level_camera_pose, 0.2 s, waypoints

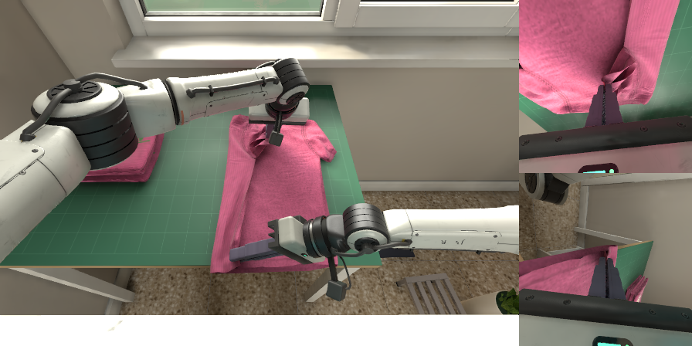R -46 511 147, -82 58 0, -58 -82 0, 3. L 32 489 477, -7 91 41, -100 -7 -2, 2. Base. Head 0 55. Camera 1295, 0 82 57, 100 0 0
R489628287418558500442418500003 L508622369493591541400493498002 B500500500 E500500

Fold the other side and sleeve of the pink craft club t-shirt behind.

R489628287418557500443418500000 L509622369493590542400492502000
